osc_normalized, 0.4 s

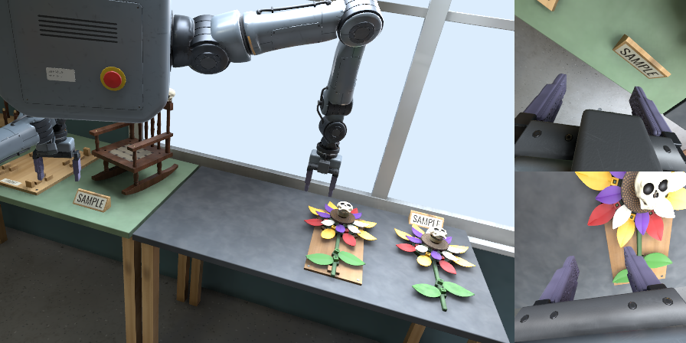R 120 -633 171, 0 -1 -100, -43 -90 0, 66. L 250 170 123, 0 0 -100, 0 -100 0, 94. Base. Camera -874 -181 739, 87 -21 -45, -17 -98 13

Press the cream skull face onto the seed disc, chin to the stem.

[-0.043, 0.195, 0.060, 0.000, 0.000, 0.000, -0.40, 0.000, 0.000, 0.000, 0.000, 0.000, 0.000, -1.00, 0.000, 0.000, 0.000]
